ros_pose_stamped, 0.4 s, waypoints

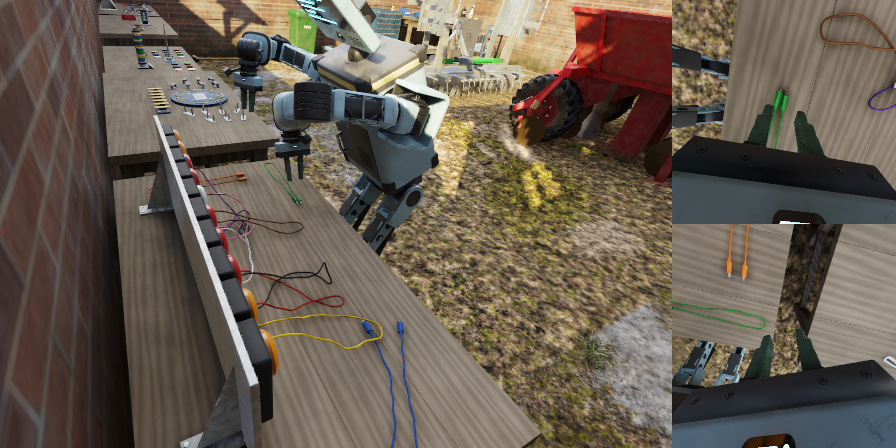R 385 -323 226, 8 2 -100, 42 -91 1, 32. L 334 42 95, 0 29 -96, 100 0 0, 32. Base. Camera 787 1077 686, -43 -70 -57, -88 47 9
right_pose: {position: {x: 0.3852, y: -0.3228, z: 0.2262}, orientation: {x: -0.976, y: -0.215, z: -0.040, w: 0.002}}
right_gripper: {position: 0.0318}
left_pose: {position: {x: 0.3341, y: 0.0423, z: 0.0945}, orientation: {x: -0.700, y: -0.699, z: -0.102, w: 0.105}}
left_gripper: {position: 0.0318}
base: {forward: 0.0000, left: 0.0000, turn_left: 0.000}

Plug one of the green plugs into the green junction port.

right_pose: {position: {x: 0.3852, y: -0.3225, z: 0.2266}, orientation: {x: -0.976, y: -0.214, z: -0.041, w: 0.000}}
left_pose: {position: {x: 0.3355, y: 0.0669, z: 0.0758}, orientation: {x: -0.681, y: -0.705, z: -0.134, w: 0.147}}
left_gripper: {position: 0.0278}
base: {forward: 0.0000, left: -0.0003, turn_left: 0.000}
